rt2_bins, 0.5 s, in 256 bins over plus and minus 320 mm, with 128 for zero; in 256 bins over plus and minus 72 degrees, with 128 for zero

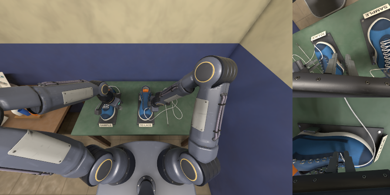R 444 -33 123, 29 23 -93, -95 -6 -31, 14. L 362 176 259, 14 -17 -98, 47 88 -9, 20. Base. Head 0 54. Camera 45 1 803, 59 0 -81, 0 -100 0

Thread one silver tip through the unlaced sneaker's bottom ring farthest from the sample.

0 129 129 124 128 128 128 223 128 128 128 128 128 128 209 128 128 128 128 128
